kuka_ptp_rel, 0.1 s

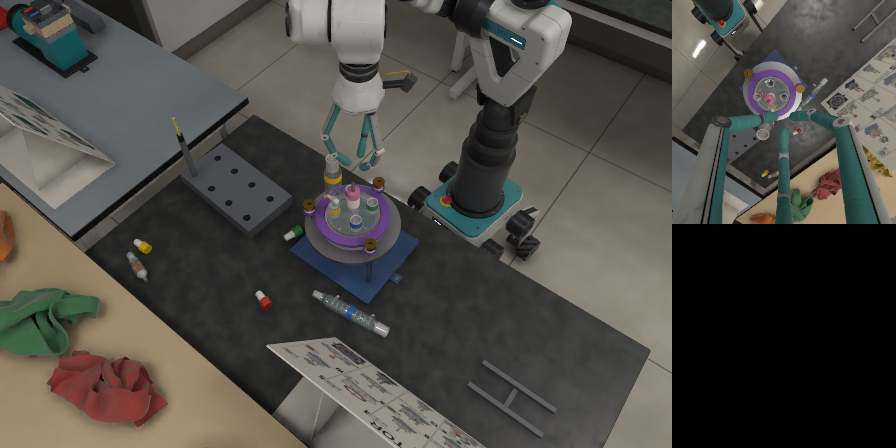R joints 126 4 -88 45 -73 111 -160, 629 59 386, 1 0 -100, 91 42 0, 20, tips 0 -17 200, 14 8 200, -14 8 199. Torso joints 222. Base. Camera 1086 528 1130, -37 -43 -82, -74 67 -2

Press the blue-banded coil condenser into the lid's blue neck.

PTP_REL {A1 0.26, A2 -0.29, A3 0.03, A4 -0.65, A5 0.03, A6 0.31, A7 -0.30}
GRIP(35.3)
SET_thumb({thumb_x 0.0, thumb_y -2.0, thumb_z 0.0})
SET_index({index_x 2.0, index_y 1.0, index_z 0.0})
SET_middle({middle_x -1.5, middle_y 1.0, middle_z 0.0})
